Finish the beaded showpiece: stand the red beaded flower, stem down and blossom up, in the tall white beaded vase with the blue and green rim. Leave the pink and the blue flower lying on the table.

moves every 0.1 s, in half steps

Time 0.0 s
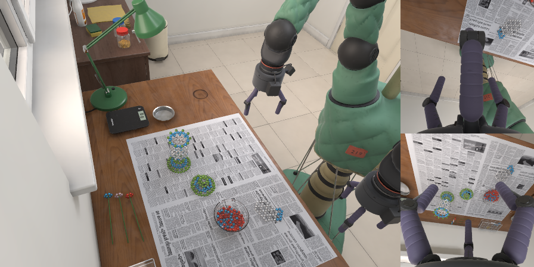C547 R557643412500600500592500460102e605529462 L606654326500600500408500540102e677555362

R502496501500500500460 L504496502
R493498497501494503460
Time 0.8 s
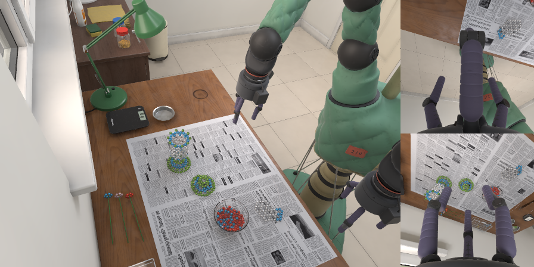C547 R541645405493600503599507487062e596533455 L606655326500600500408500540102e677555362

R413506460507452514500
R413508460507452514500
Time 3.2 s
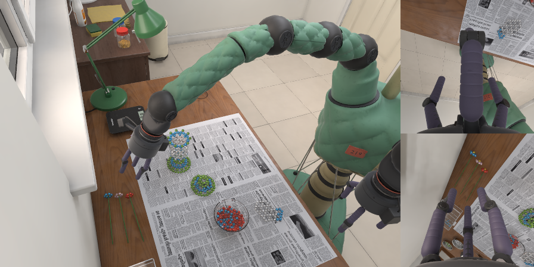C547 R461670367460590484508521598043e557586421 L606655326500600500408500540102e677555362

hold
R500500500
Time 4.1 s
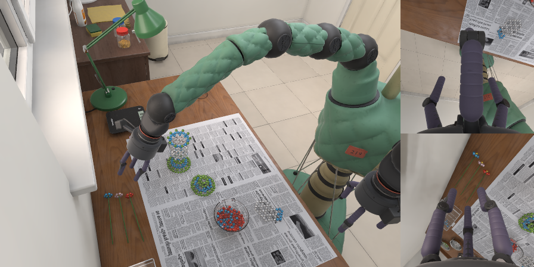C547 R460671367459590483505521598043e556588421 L606655326500600500408500540102e677555362

hold
R506492502
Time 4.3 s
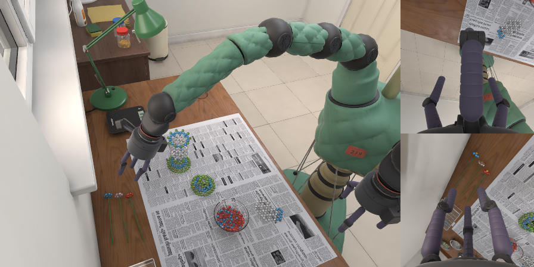C547 R460671367459590483505521598043e556588421 L606655326500600500408500540102e677555362

hold
hold
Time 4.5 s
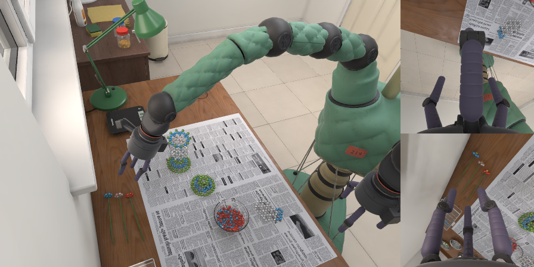C547 R460671367459590483505521598043e556588421 L606655326500600500408500540102e677555362

hold
R504496502 L504498502
R504506502e498524495 L504506502e494516498
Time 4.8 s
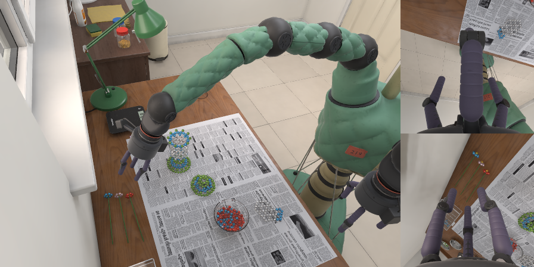C547 R460671367459590483505521598043e556588421 L606655326500600500408500540102e677555362

R504522502e498540495 L504522502e494532498
R504542502e496556494 L504542502e494550498
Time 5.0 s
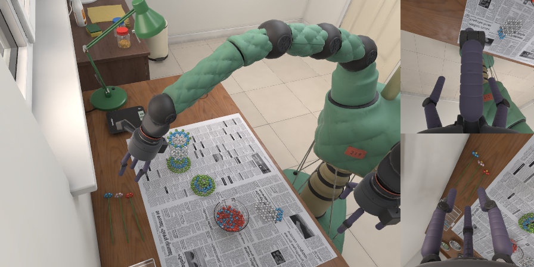C547 R460673367459590483505521598043e556589421 L606657326500600500408500540102e677556362

R504558502e496566494 L502558501e492560494
R504556502e496566494 L502558501e493560495
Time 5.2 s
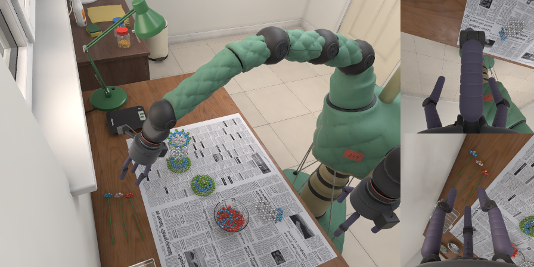C547 R460679367459590483505521598043e556594421 L606662326500600500408500540102e677561362

R504550502e498564495 L504554502e493558495
R504544502e497562497 L504548502e496556498
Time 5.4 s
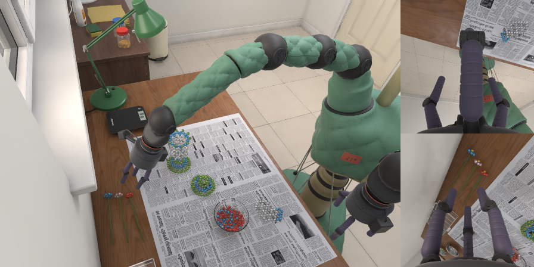C547 R460683367459590483505521598043e556598421 L606667326500600500408500540102e677565362

R504544502e498564495 L504546502e496558498
R504548502e498566495 L504550502e496560498
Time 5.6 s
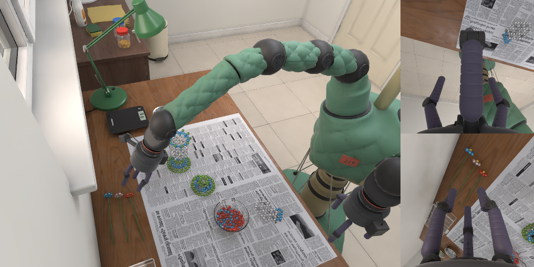C547 R460687367459590483505521598043e556603421 L606671326500600500408500540102e677570362

R504550502e498564495 L502550501e494560498
R504544502e497560497 L502546501e496556498
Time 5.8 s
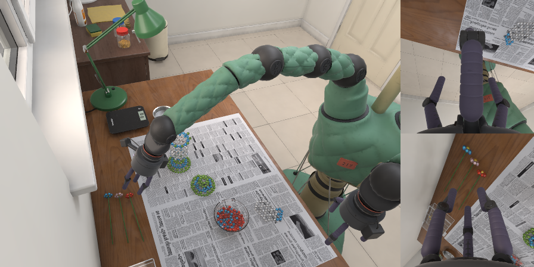C547 R460692367459590483505521598043e556607421 L606676326500600500408500540102e677574362

R502532501e499554497 L502534501e498552499
R504518502 L504520502e497540501
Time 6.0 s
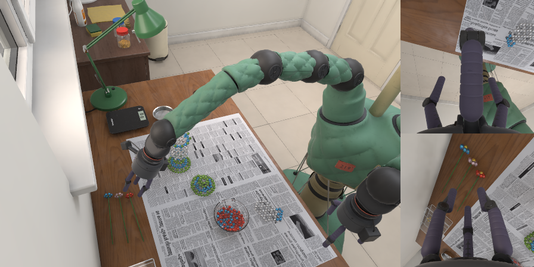C547 R460695367459590483505521598043e556611421 L606679326500600500408500540102e677578362

Le497524501
hold
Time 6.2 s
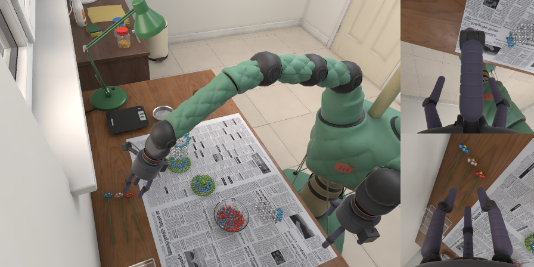C547 R460695367459590483505521598043e556612421 L606679326500600500408500540102e677580362

hold
hold
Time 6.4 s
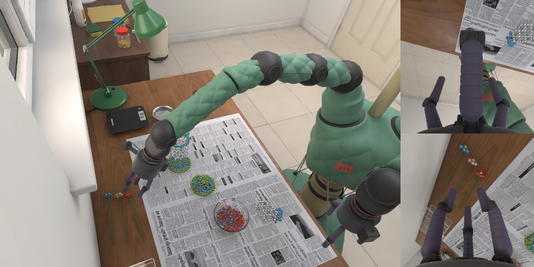C547 R460695367459590483505521598043e556612421 L606679326500600500408500540102e677580362

hold
hold
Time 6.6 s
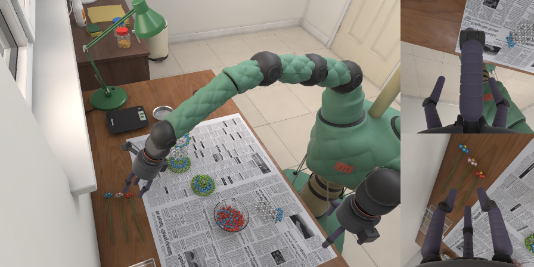C547 R460696367459590483505521598043e556612421 L606679326500600500408500540102e677580362

R502516501500500500484
R498538499500498500500
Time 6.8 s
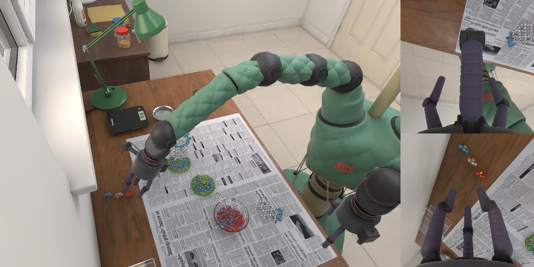C547 R460697367459590483505521598043e556613421 L606679326500600500408500540102e677580362

R497562497
R493572497500498500500
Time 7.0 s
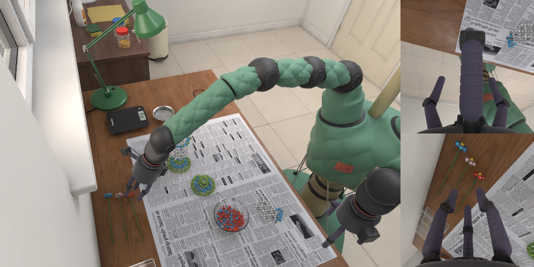C547 R460703366460590483504521598031e555617420 L606679326500600500408500540102e677580362

R494568498500498500500
R494560498500498500500
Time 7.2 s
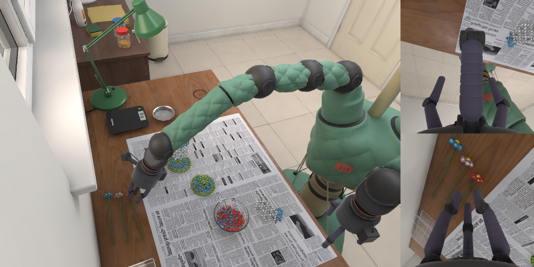C547 R459709366460590483504520598027e555623419 L606679326500600500408500540102e677580362

R495544496
R497536497500498500489
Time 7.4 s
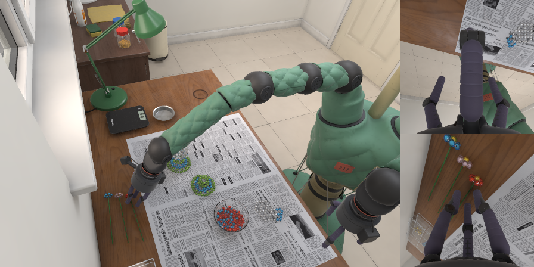C547 R458713365460590483504520598025e554627418 L606679326500600500408500540102e677580362

R498530499
R500524500
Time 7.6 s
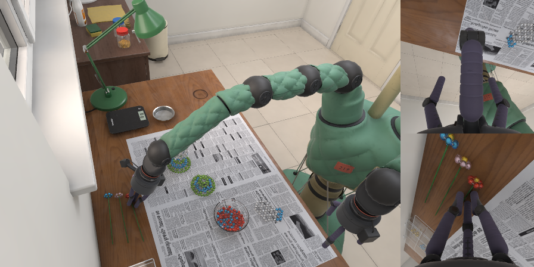C547 R458716365461590483503520598016e554631417 L606679326500600500408500540102e677580362

R502516501
hold
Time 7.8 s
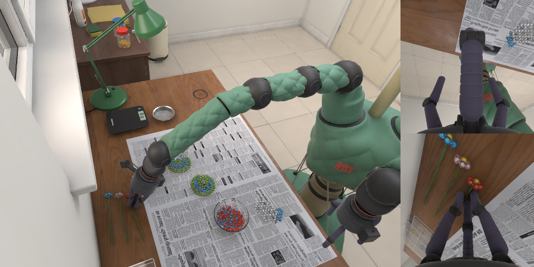C547 R457716365460590482503521598016e554633417 L606679326500600500408500540102e677580362

hold
R504508502500500500484
hold
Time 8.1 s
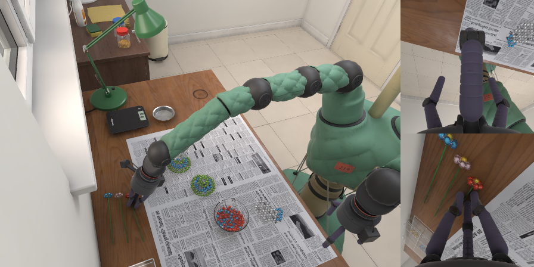C547 R457716365460590482503521598015e554633417 L606679326500600500408500540102e677581362

hold
hold
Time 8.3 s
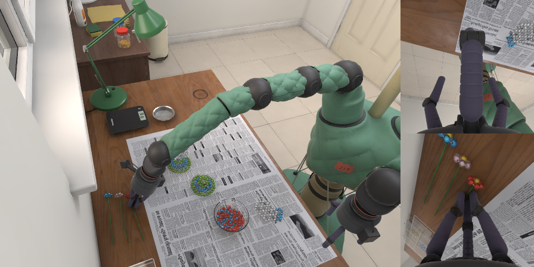C547 R458717365461590482503521598009e554633417 L606679326500600500408500540102e677581362

hold
hold
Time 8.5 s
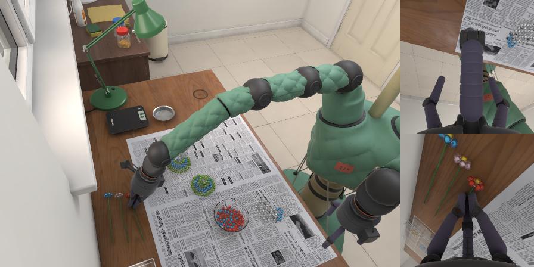C547 R457717365461590482503521598008e554633417 L606679326500600500408500540102e677581362

hold
hold
R510486507
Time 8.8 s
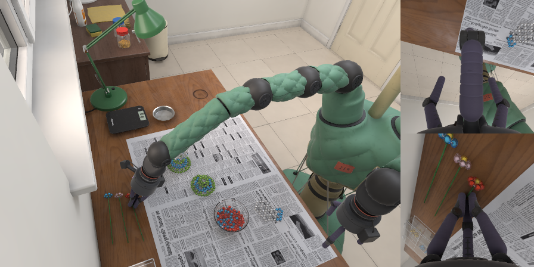C547 R457717365460590482503521598008e554633417 L606679326500600500408500540102e677581362

R515464511502500501500
R523436517510498507500
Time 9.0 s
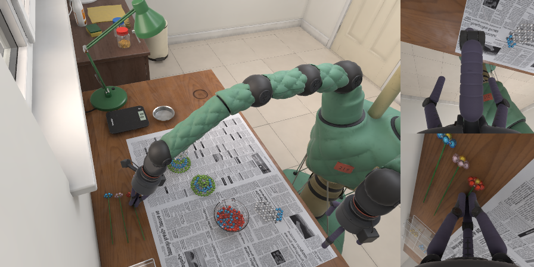C547 R458715366460590482503520598008e554630418 L606680326500600500408500540102e677581362

R526410520520496513500
R533396525532492518500
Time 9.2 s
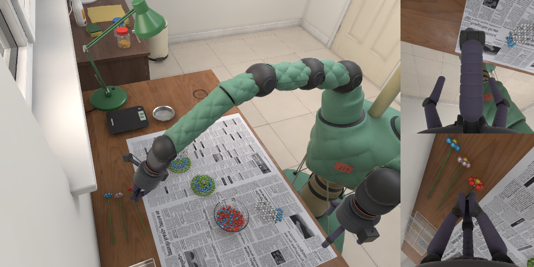C547 R460707367457589487500515599008e555621419 L606679326500600500408500540102e677580362

R531392529539490521500
R531388535543490523500
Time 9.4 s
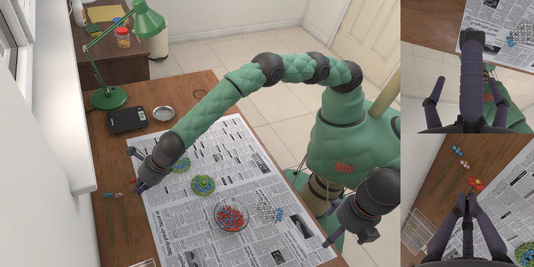C547 R463699370452587495497504600008e557612419 L606679326500600500408500540102e677580362

R529388539543490523500
R530388541543490523500
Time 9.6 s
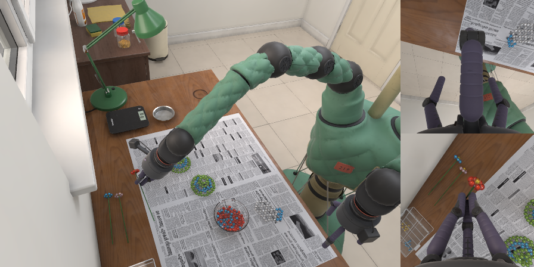C547 R465690373446584504494491599008e561604420 L606679326500600500408500540102e677580362

R531388544542490524500
R532390546542490524500
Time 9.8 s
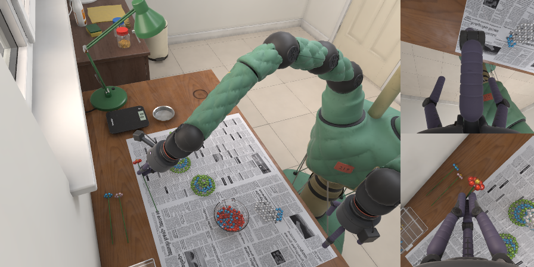C547 R468681376440579512492479597008e564597421 L606679326500600500408500540102e677580362

R532390548542490524500
R534392554543492523500
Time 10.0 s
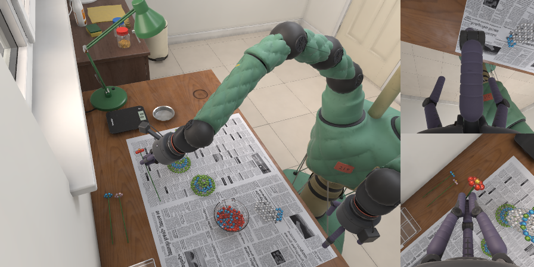C547 R470673380434573519490468594008e567591423 L606679326500600500408500540102e677580362

R535394556543492523500
R537398561543490523500
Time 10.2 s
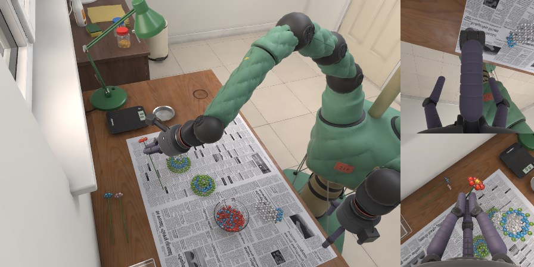C547 R473665385429566525491456589008e570585425 L606679326500600500408500540102e677580362

R538400564542490524500
R542406570544490525500
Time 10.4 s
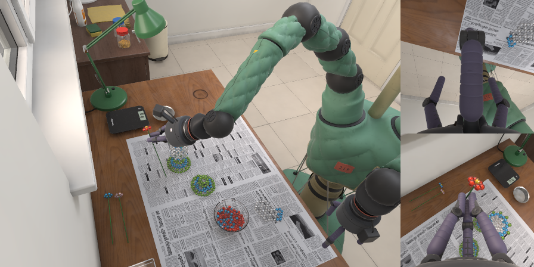C547 R475659389426560529490448585008e574580428 L606679326500600500408500540102e677580362

R544412575542492524500
R549422580542490524500
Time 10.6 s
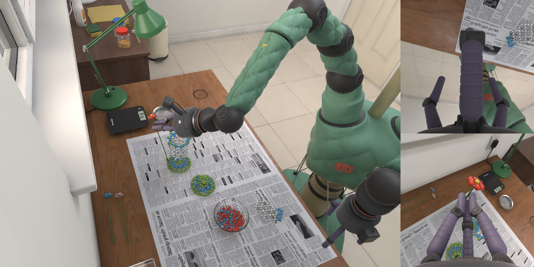C547 R478652394421551533492437578008e577575431 L606679326500600500408500540102e677580362

R552432581542490524500
R551450579539492521500
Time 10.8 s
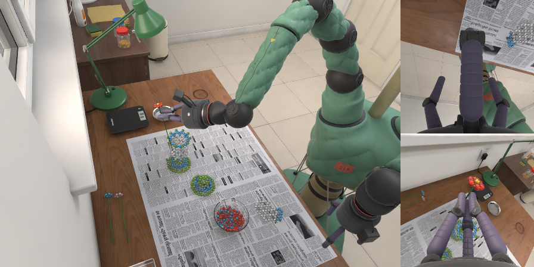C547 R484645403415539536495426567008e581571435 L606679326500600500408500540102e677581362

R550466571533494519500
R540480559526496515500
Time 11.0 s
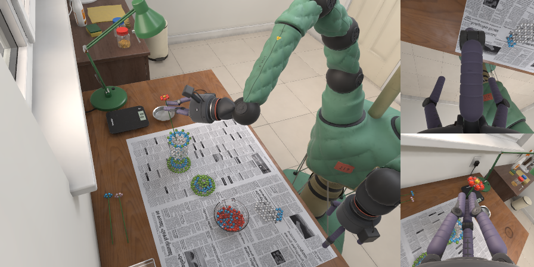C547 R487642408413531538498420560008e583569439 L606679326500600500408500540102e677581362

R533488545519496512500
R520492528512498507500
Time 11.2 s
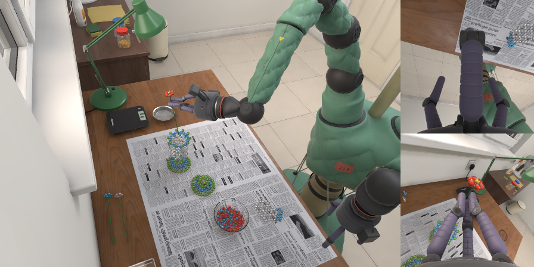C547 R490642412411526538500417556008e584568441 L606679326500600500408500540102e677581362

hold
hold
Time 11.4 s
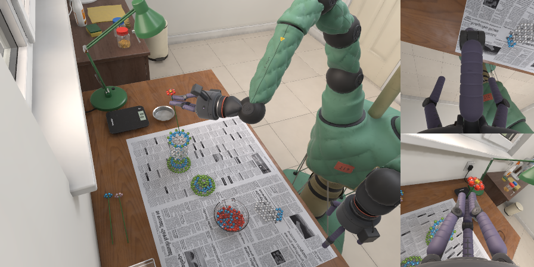C547 R490642413411525539500416554008e585568441 L606679326500600500408500540102e677581362

hold
hold
R504512502
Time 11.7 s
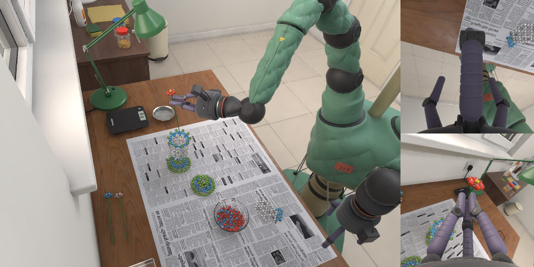C547 R490642413411525539500416554007e585568441 L606679326500600500408500540102e677581362

R502530501
R502552501
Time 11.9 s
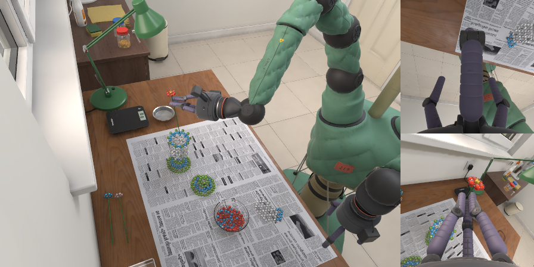C547 R490643413411525539500416554007e584569441 L606679326500600500408500540102e677581362

R500566500
R502574501
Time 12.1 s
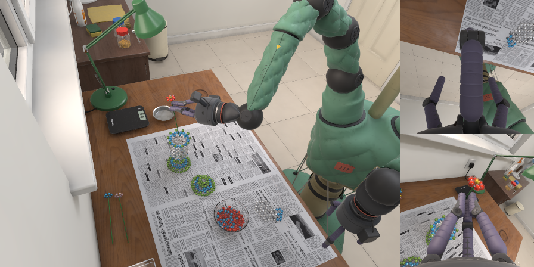C547 R490649413411525539500416554007e582571439 L606679326500600500408500540102e677581362

R501576503
R501578503
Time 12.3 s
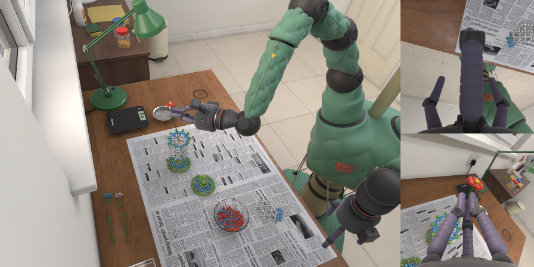C547 R490656413411525539500416554007e579575437 L606679326500600500408500540102e677581362

R499576502
R499568502
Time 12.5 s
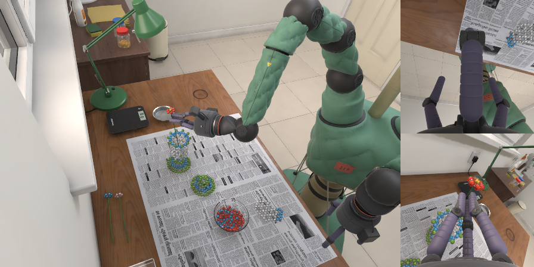C547 R490662413411525539500416554007e576579434 L606679326500600500408500540102e677580362

R501560503
R501544503
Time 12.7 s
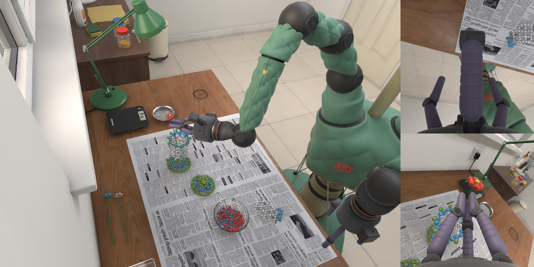C547 R489668413411525539500416554007e574582433 L606679326500600500408500540102e677580362

R501532503
R502522501
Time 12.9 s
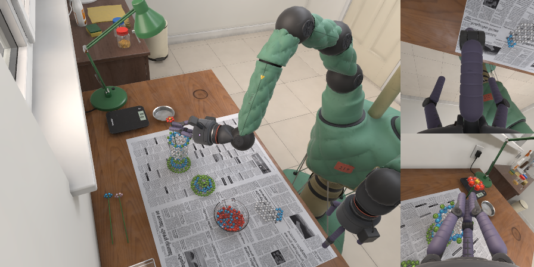C547 R489672413411525539500416554007e572585432 L606679326500600500408500540102e677580362

R504514502
hold
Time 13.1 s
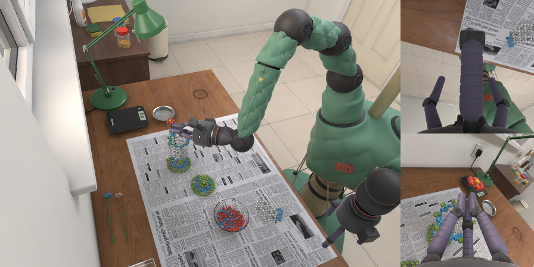C547 R489673413411525539500416554007e572586431 L606679326500600500408500540102e677580362

hold
hold
